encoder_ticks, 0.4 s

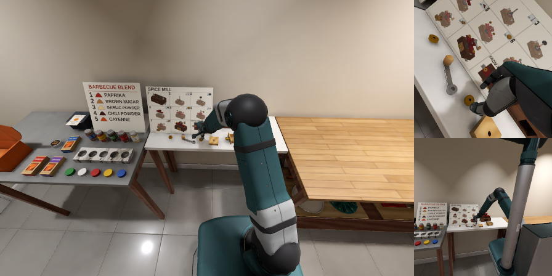R joints -19 41 103 -5 0, 644 212 56, 8 2 -100, 94 32 9, 24, tips 15 20 124, 15 74 125, 6 44 74. Torso joints 658. Base. Head 0 49. Camera 17 173 747, 66 0 -75, 0 -100 0
1837,2510,3216,1989,2045,24,15,20,124,15,74,125,6,44,74,658,0,0,2048,2049,2605

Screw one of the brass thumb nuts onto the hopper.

1837,2568,3167,2030,2046,24,15,20,124,15,74,125,6,44,74,658,0,0,2048,2049,2604
